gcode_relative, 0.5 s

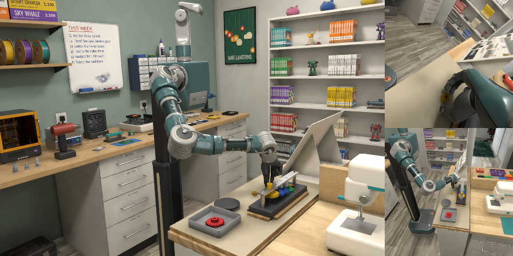R 456 11 37, -1 0 -100, -17 98 0, 33, tips 15 23 124, 24 71 125, 6 71 125, -10 40 66, -22 39 60. Base. Camera 990 -1192 550, -59 78 -20, 80 60 -5

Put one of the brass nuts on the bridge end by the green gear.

G91 G1 X-0.4 Y-0.1 Z-3.4 A0.0 B0.0 C0.0 S15.9
M100 (thumb) -0.1 10.5 0.0
M100 (index) 0.0 -10.2 0.0
M100 (middle) 0.0 -10.2 0.0
